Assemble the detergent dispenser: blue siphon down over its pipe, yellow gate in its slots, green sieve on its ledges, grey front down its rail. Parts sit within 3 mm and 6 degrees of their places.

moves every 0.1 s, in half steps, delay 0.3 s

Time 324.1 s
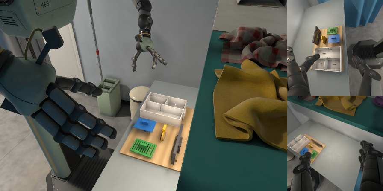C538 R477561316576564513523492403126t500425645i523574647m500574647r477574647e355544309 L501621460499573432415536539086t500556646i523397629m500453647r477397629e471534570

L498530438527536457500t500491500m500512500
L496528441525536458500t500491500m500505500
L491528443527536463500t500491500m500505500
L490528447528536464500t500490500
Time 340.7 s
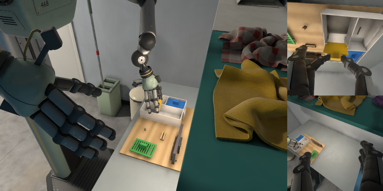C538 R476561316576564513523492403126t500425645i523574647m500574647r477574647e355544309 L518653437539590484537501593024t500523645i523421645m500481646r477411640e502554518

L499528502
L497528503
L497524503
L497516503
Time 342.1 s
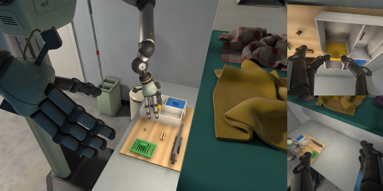C538 R476561316576564513523492403126t500425645i523574647m500574647r477574647e355544309 L518662437539590484537501593027t500525645i523421645m500480647r477411640e501558516

L499496502t500503500i500492496m500496500r500495497
L499486502t500504500i500490494m500495500r500494496
L499476502500502500500t500506500i500489493m500493500r500492494
L497464497500508500500t500506500i500490493m500493500r500495496
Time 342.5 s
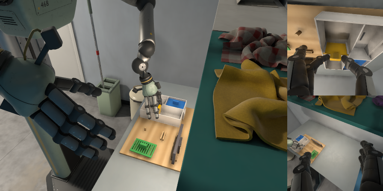C538 R476561316576564513523492403126t500425645i523574647m500574647r477574647e355544309 L518662437539590484537501593030t500526645i523420645m500478647r477411640e501558516

L493454486500516500500t500504500i500489492r500491493e513472500
L487460465500530500500i500490492r500492493e516472487
L480470446500542500500i500493494e515478476
L475484437500550500500i500496496r500497497e513484469
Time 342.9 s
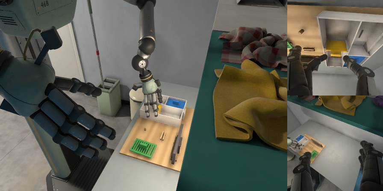C538 R476561316576564513523492403126t500425645i523574647m500574647r477574647e355544309 L518657436539590482539501592043t500532645i523409638m500470647r477406636e502556518

L475492431500558500500e513486466
L475496431499562502500i500498499e511488462
L475498437499562502500e511486459
L477498438497562500500e511484454
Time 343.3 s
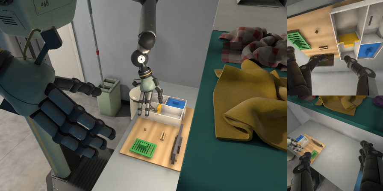C538 R476561316576564513523492403126t500425645i523574647m500574647r477574647e355544309 L514651425532590472564501577047t500533645i523399630m500468647r477398630e505551513

L477498438498562499500
L477498435500562500500
L475504434500562500500
L478512434499560502500
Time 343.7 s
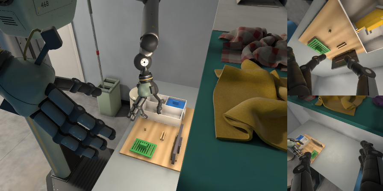C538 R476561316576564513523492403126t500425645i523574647m500574647r477574647e355545309 L508651410516590460592501538048t500533645i523397629m500468647r477398629e507548504

L478522436499556502500
L481536449500548500500
L486544464500538500500
L493540481498526499500
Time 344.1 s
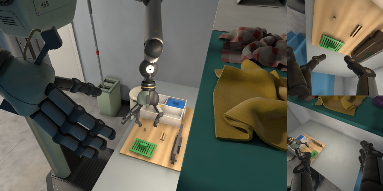C538 R476561316576564513523492403126t500425645i523574647m500574647r477574647e355545309 L503652394496590458600501492048t500533645i523397629m500468647r477398629e508546489

L497530495498514499500
L497520503500506500500
L499510504
hold
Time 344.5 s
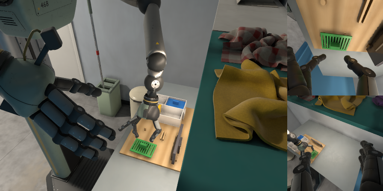C538 R476561316576564513523493403126t500425645i523574647m500574647r477574647e355545309 L500661385484590461593501463048t500533645i523397629m500468647r477398629e503550475

hold
hold
L499508502t500496500m500504500
L496518502t500495500m500505500
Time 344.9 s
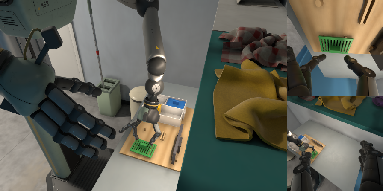C538 R476561316576564513523492403126t500425645i523574647m500574647r477574647e355544309 L500664386482590461592501460048t500533645i523397629m500468647r477398629e502552473

L495526503t500495500m500505500
L497526503t500495500m500505500
L497522503t500495500m500505500
L497516503t500495500m500505500
